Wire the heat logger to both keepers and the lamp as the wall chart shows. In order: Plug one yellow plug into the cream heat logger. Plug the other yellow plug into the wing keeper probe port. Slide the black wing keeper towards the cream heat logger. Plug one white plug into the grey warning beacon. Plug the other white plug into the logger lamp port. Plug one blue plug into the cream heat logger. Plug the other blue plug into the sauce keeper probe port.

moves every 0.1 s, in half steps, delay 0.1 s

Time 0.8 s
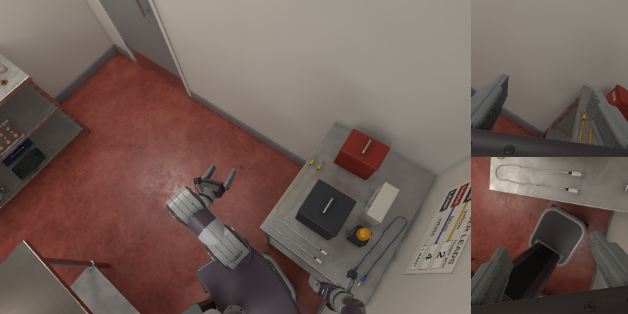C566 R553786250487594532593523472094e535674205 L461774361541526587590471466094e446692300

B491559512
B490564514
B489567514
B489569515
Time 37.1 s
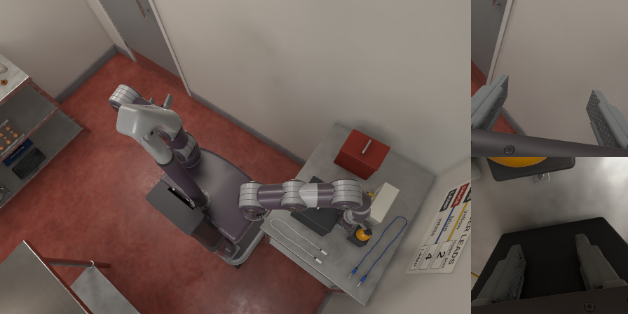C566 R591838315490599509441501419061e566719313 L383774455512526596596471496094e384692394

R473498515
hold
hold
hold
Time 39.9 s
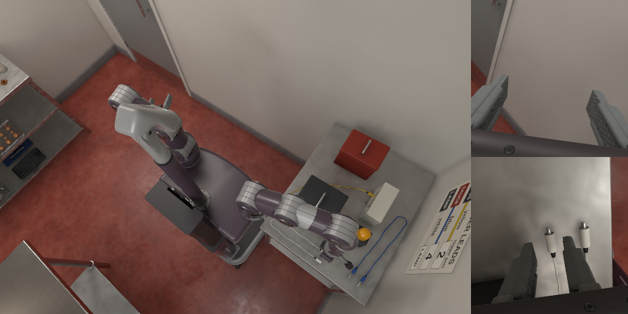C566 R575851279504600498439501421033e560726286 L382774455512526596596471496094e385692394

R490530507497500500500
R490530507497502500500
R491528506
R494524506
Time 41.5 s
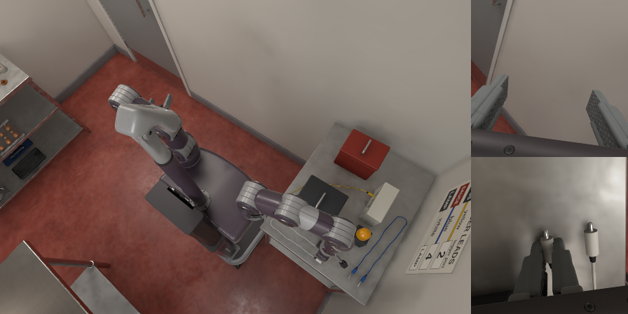C566 R573860280505600497438501421012e561734286 L383774455512526596596471496094e385692394

R500466503
R500462503
R500462500
R500470500
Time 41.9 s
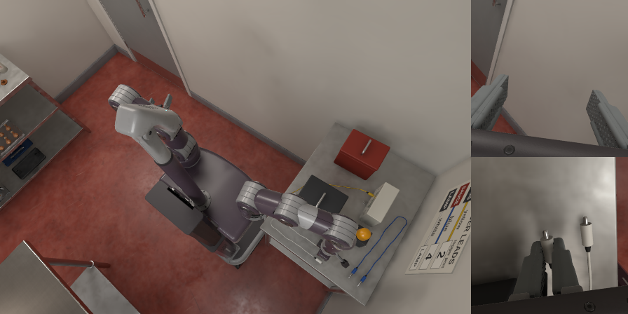C566 R573853280505600497438501421012e560727287 L382774455512526596596471496094e385692394

Re474492517
R499496501e476502518
Re477506517
Re476504518
R499498501500500500500
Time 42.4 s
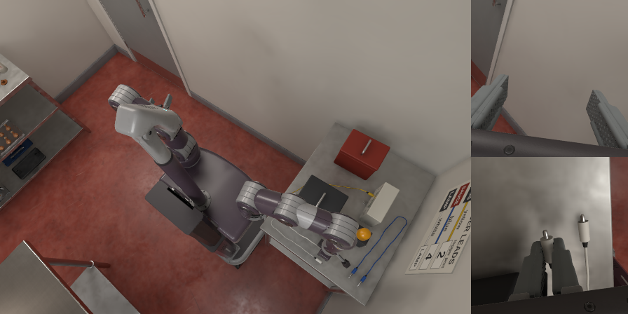C566 R573851280505600497438501421012e560725287 L383774455512526596596471496094e385692394

hold
R499486501
R500466503
R499458501501500499500
R497464503503502494500
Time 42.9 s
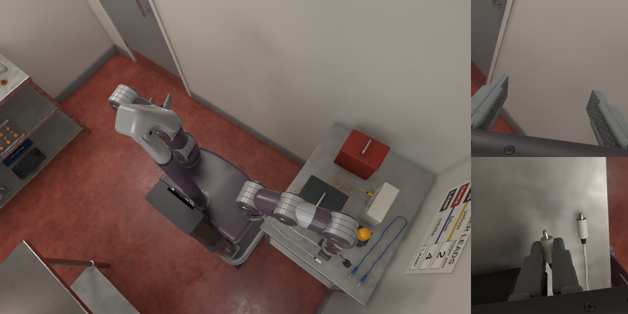C566 R573846280506600497438501421012e559720287 L383774455512526596596471496094e385692394

R497472506504504490500
R499474510507506487500
R499476510510506487500
R499476510509506486500
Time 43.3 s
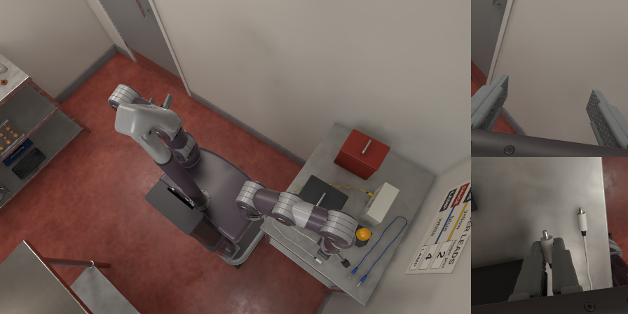C566 R572840281513599500436509424012e556715286 L382774455512526596596471496094e385692394

R497478514511510469500
R496478521516516451500
R494474520517518441500
R496470518514516438500
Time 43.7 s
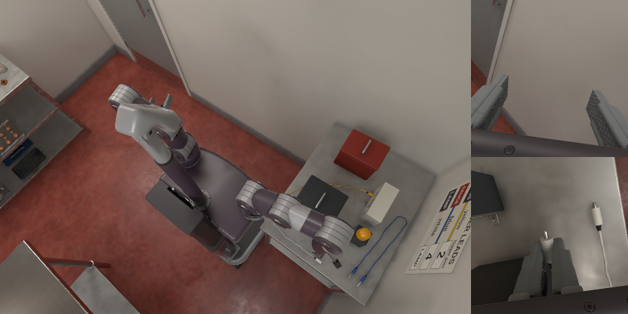C566 R572836285542591507435535432012e550715279 L382774455512526596596471496094e385692394

R496468518510512439500
R497466520506510443500
R500468523503508455500
R507476524500506466500
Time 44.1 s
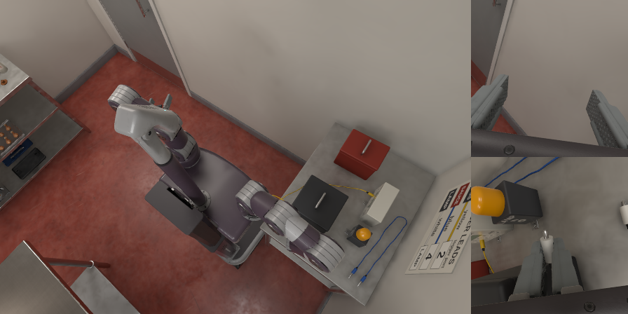C566 R571829289573568507449560439012e545725268 L382774455512526596596471496094e385692394

R515492518499502482500
R523506511
R517510506
R507504501
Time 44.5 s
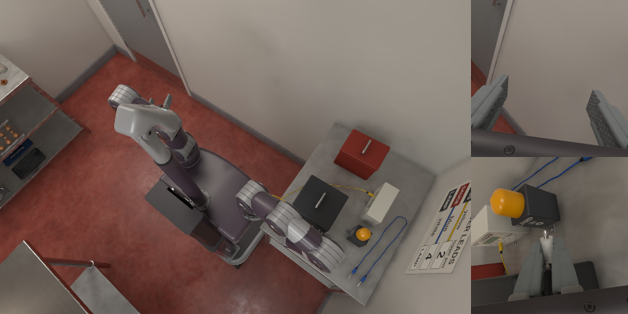C566 R574829291578562506454564439012e548730269 L382774455512526596596471496094e385692394

hold
hold
hold
hold
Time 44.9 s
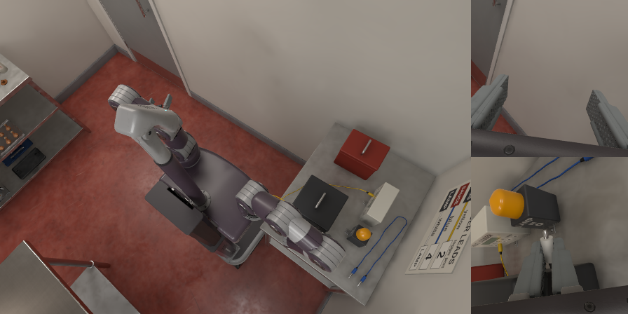C566 R574829291578562506453564439012e549730270 L382774455512526596596471496094e385692394

R500500503
hold
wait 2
R507500501506494503500
R511502500513486510500
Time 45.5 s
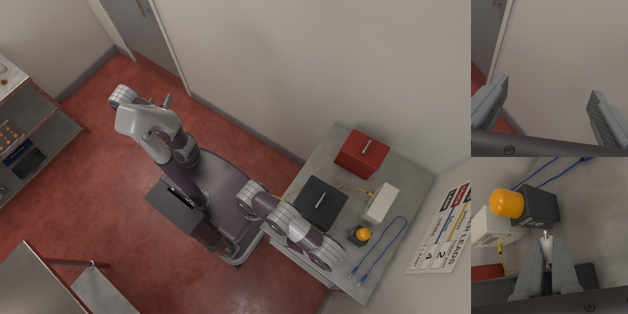C566 R574829291578562506453564439012e549730270 L382774455512526596596471496094e385692394

R513502499517480517500
R511500497520476520500
R508498497520474523500
R507496496520472526500
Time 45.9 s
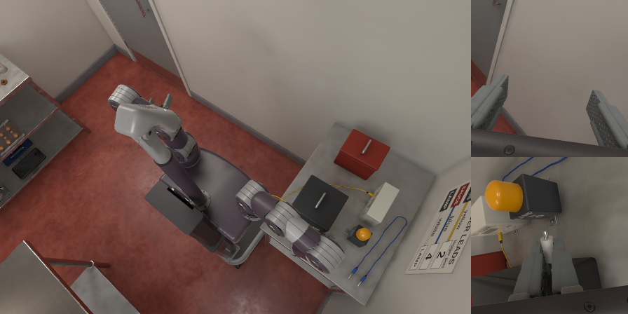C566 R577830291568569525455567441012e545721268 L382774455512526596596471496094e385692394

R509496494518472527500
R511500492515474527500
R527508490510480521500
R541518493504488513500
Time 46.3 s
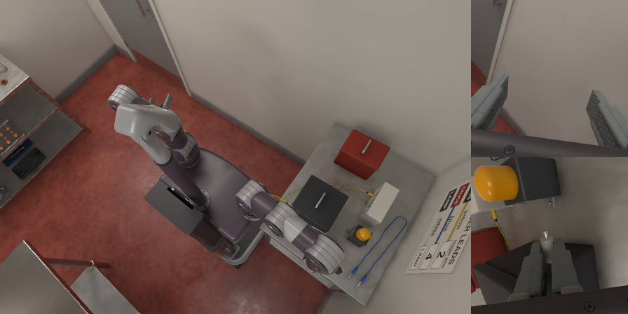C566 R580830290548575545454565440012e546718269 L382774455512526596596471496094e385692394

R545528509
R542536526
R537540537500500500500
R532540541
